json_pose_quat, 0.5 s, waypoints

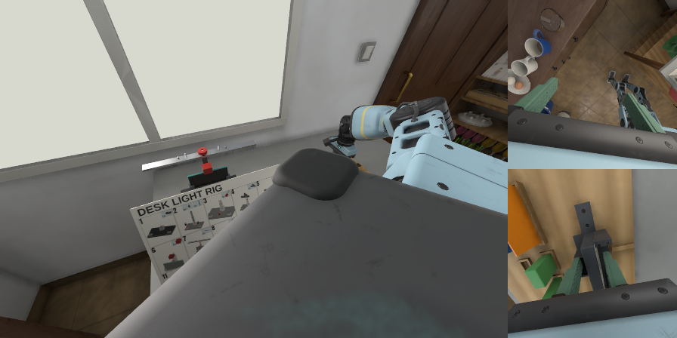R 209 -793 877, 0 0 -100, 89 -45 0, 36. L 347 479 1215, 0 0 -100, 0 -100 0, 110. Base. Head -49 43. Camera 77 -62 1441, 48 -55 -68, -75 -66 0
{"right": {"position": [0.209, -0.793, 0.877], "rotation": [0.001, -0.852, -0.524, -0.001], "gripper": 0.036}, "left": {"position": [0.347, 0.479, 1.215], "rotation": [0.001, -1.000, -0.001, -0.001], "gripper": 0.110}, "base": [0.000, 0.000, 0.000], "head": [-0.850, 0.751]}

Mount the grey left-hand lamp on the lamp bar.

{"right": {"position": [0.209, -0.793, 0.875], "rotation": [0.000, -0.852, -0.524, -0.001], "gripper": 0.000}, "head": [-0.849, 0.751]}
